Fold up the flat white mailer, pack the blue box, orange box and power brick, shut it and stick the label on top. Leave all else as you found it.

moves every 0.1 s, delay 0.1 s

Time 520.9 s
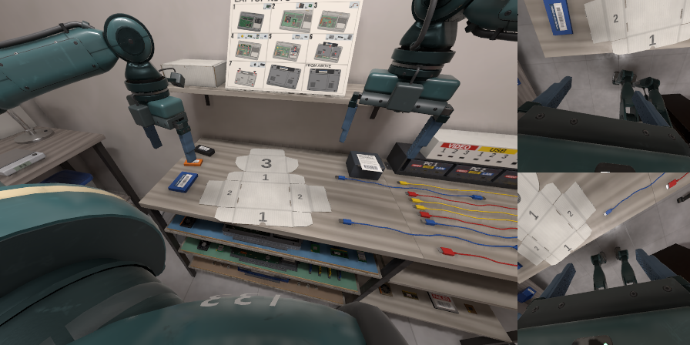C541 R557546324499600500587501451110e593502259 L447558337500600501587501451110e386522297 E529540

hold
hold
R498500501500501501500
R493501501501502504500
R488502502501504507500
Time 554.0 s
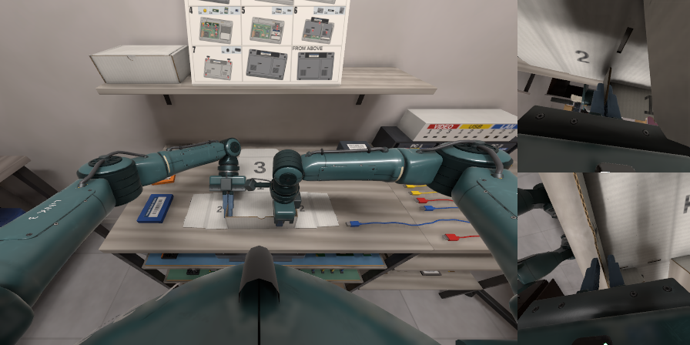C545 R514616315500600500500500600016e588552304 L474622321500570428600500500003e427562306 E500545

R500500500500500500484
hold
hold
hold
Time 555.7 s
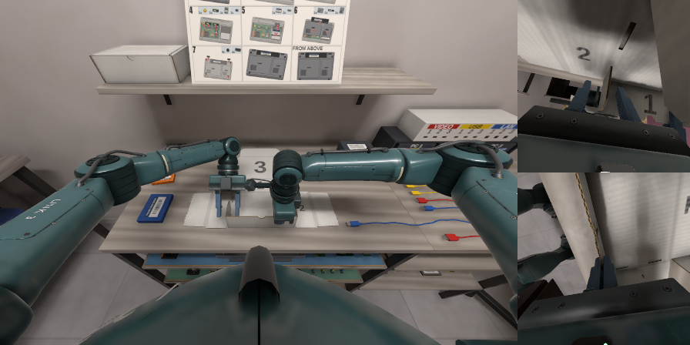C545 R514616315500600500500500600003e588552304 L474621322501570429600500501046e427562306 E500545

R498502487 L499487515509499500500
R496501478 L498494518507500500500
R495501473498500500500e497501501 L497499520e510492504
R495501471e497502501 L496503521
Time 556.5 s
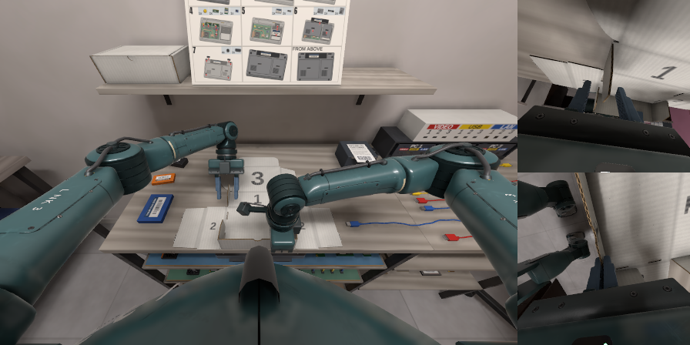C545 R512617297500600501499499600003e586553305 L471618338501578438600500501046e434556309 E500545

L499504504
hold
R500501500499501500500
L500500500501500500472
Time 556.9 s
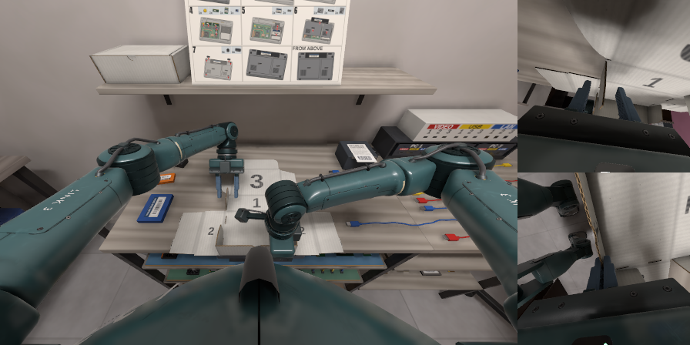C545 R511616294500600501499499600003e585554305 L471619339500579438600500500046e438557309 E500545

hold
hold
hold
hold
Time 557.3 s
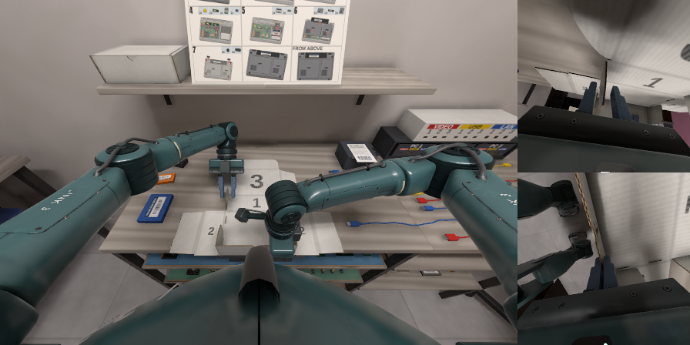C545 R511616294500600501500499600003e585554305 L471619339500579439600500500022e437557309 E500545

hold
L500500500500500500482
hold
hold
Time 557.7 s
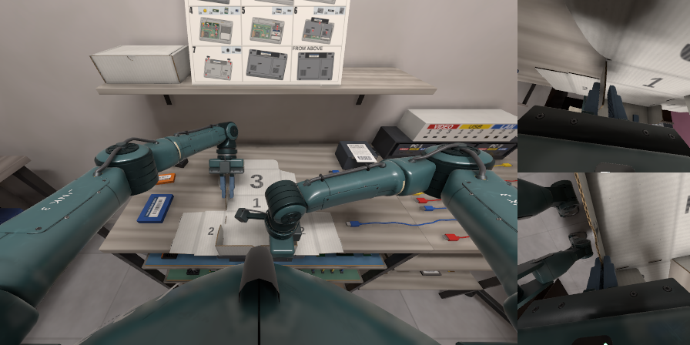C545 R511616294500600501500499600003e585554305 L471619339500579439600500500016e437557309 E500545

hold
hold
hold
L502499498504500499500
L502498496511500499500
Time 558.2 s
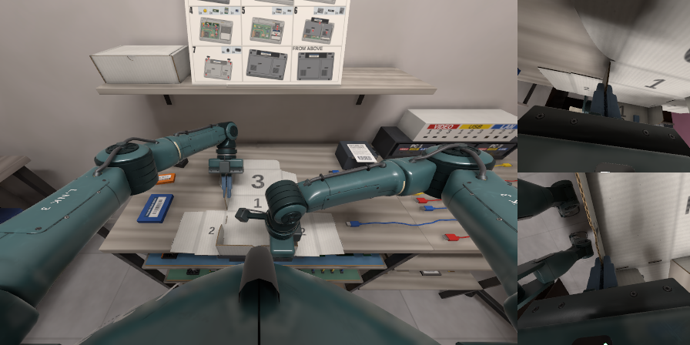C545 R511616294500600500500500600003e585554305 L470619339500579439600501500003e437556309 E500545

L501496494516500499500
L501496493519499499500
L501497492519499499500
L501497492519500499500
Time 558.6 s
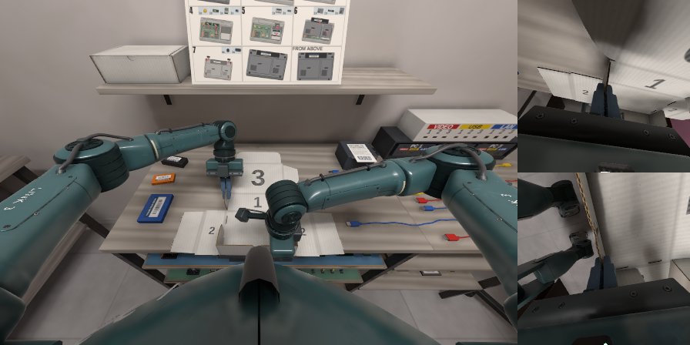C545 R511616294500600500500500600003e585554305 L471618337499591458600501500003e422553307 E500545

L501498492519500499500
L500499491519500499500
L500500491518500499500e479493491
L500501492518500499500e483494492
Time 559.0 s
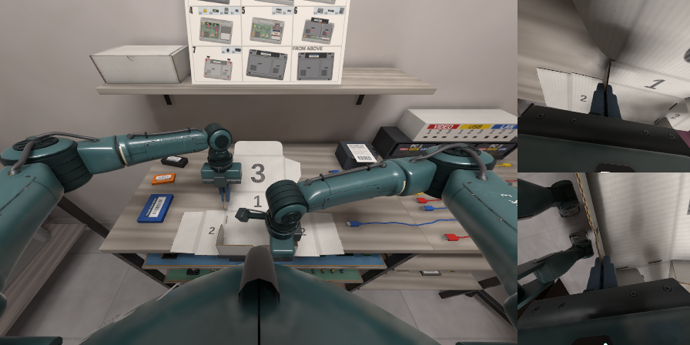C545 R511616294500600500500500600003e585554305 L471616334500599486600500501003e409549303 E500545

L500502492519500500500e484496492
L500502492519500500500e485498492
L499503492519500500500
L499504492518500500500
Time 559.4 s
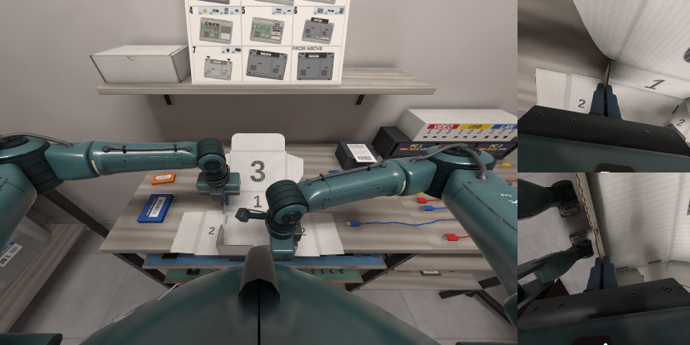C545 R511616294500600500500500600003e585554305 L471616331500599515600500501003e402547299 E500545

L499505493518500500500
L499506493518500500500
L499506493518500499500
L499507493518500499500
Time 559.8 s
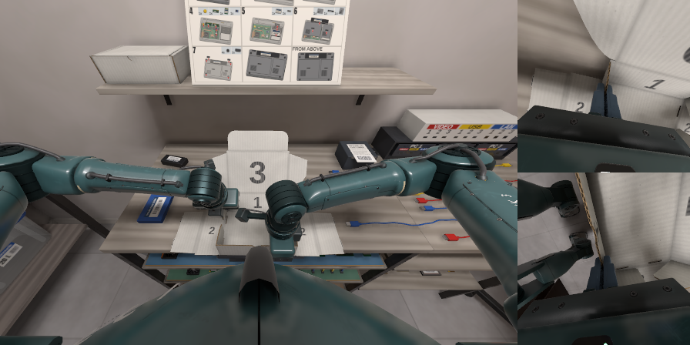C545 R511617294500600500500500600003e585554305 L471616327499590543600500500003e399550297 E500545

L499507494518499500500
L500508494518499500500e507518500
L500508495518499500500e508517501
L500509496517500500500
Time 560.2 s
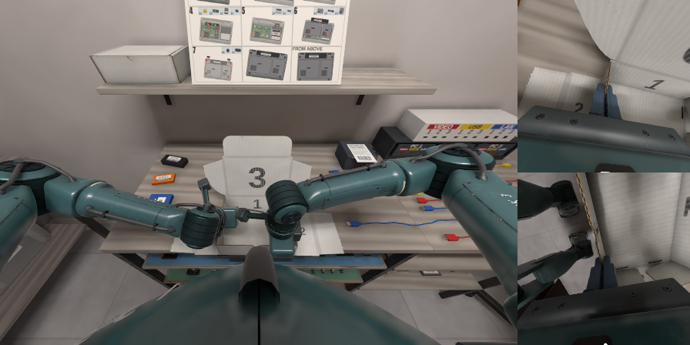C545 R511616294500600501500499600003e585554305 L471618324499574567600500501003e400557296 E500545

L500508497514500500500
L500508499
L500507500
L499507500500500500500
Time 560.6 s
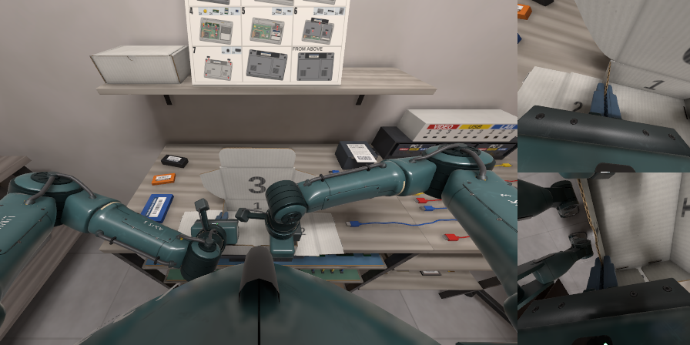C545 R511617294500600501500499600003e585554305 L471620322499559580600500501003e403563296 E500545

hold
hold
R499501500499499500521
hold
hold
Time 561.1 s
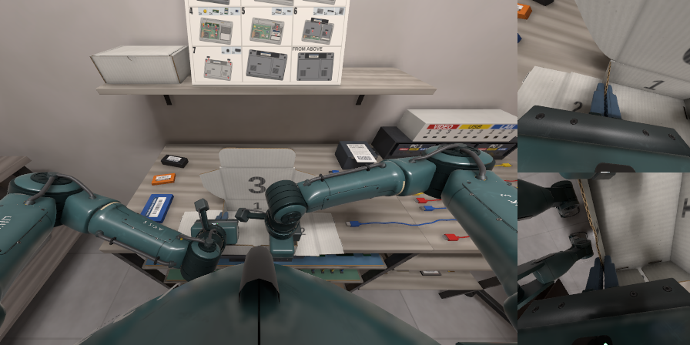C545 R511617294500600500500500600009e585554305 L471620322499559581600500501003e403563296 E500545

hold
hold
hold
R501490501
R503470503500501500500
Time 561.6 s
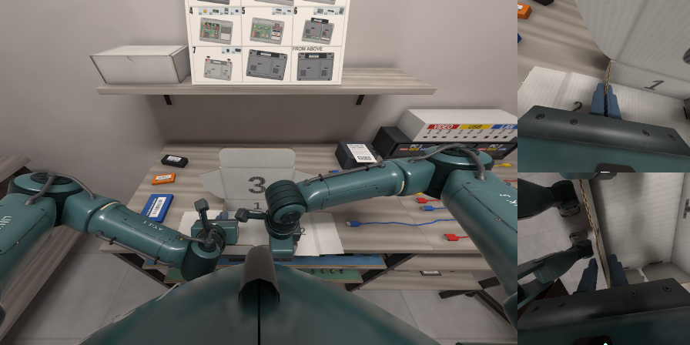C545 R511617294500600500500500600024e585554305 L471620322499559581600500501003e403563296 E500545

R511464506500508500476
R523478509500519500500
R532492512500527500500
R535498513500531500500
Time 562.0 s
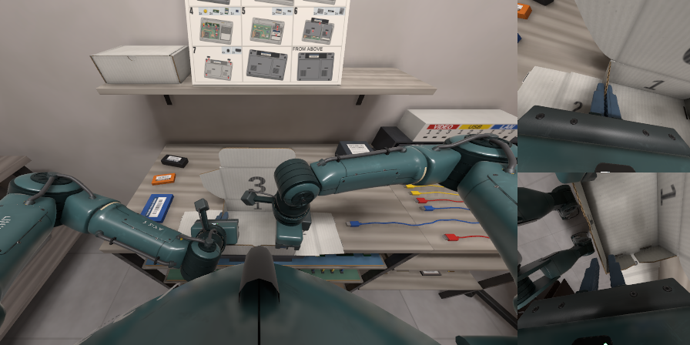C545 R516605296500600500513500599014e591548303 L471620322500559581600500501003e403563296 E500545

R537502514500533500500
R538506514500533500500
R539510513499532500500
R541514513500532500500e530499470
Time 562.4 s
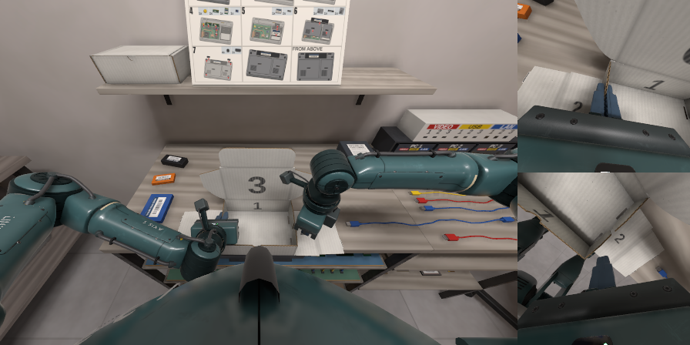C545 R532606302500600500558500582000e607548293 L471620322500559581600500501003e403563296 E500545

R542518513500533499500
R543520513500533499500
R543521512500532500500
R543521512500532500500
